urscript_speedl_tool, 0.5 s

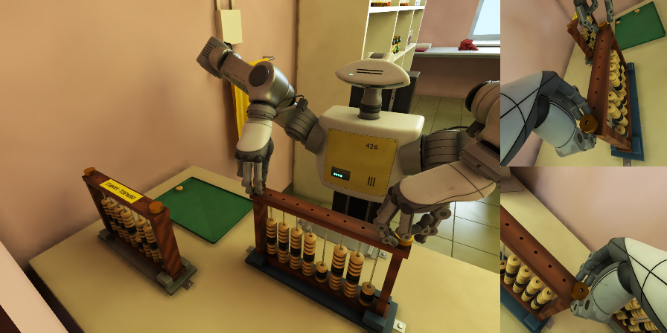R 3 333 503, 0 100 1, -39 1 -92, 31, tips 15 27 134, 26 74 135, 7 74 136, -11 45 67. L 247 334 324, 2 100 0, 100 -2 -7, 29, tips 15 -28 134, 25 -74 136, 7 -74 136, -11 -45 68. Base. Camera 577, -3 49 87, 100 6 0

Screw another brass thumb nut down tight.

speedl(in_tool([-0.003, 0.000, 0.001, -0.01, -0.02, -1.98]), a=5) # right
rq_move(181) # right
set_thumb([0.000, 0.000, 0.000]) # right
set_index([0.000, 0.000, 0.000]) # right
set_middle([0.000, 0.000, 0.000]) # right
set_ring([0.000, 0.000, 0.003]) # right
speedl(in_tool([0.001, -0.002, 0.001, 0.00, 0.01, -2.00]), a=5) # left
rq_move(182) # left
set_thumb([0.000, 0.000, 0.000]) # left
set_index([0.000, 0.000, 0.000]) # left
set_middle([0.000, 0.000, 0.000]) # left
set_ring([0.000, 0.003, 0.002]) # left
set_base([0.000, 0.000, 0.000])
